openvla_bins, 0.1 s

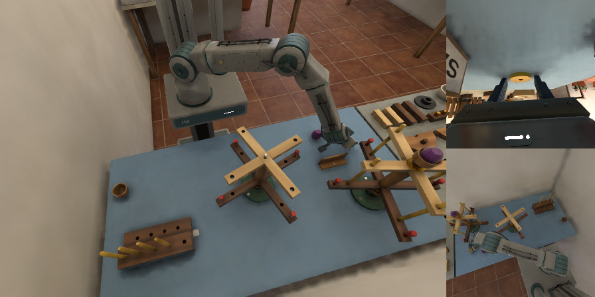R 573 -42 922, 66 7 75, -49 -72 50, 58. Base. Camera 799, -5 -53 -84

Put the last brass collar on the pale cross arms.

128 128 128 128 128 128 133 128 128 128
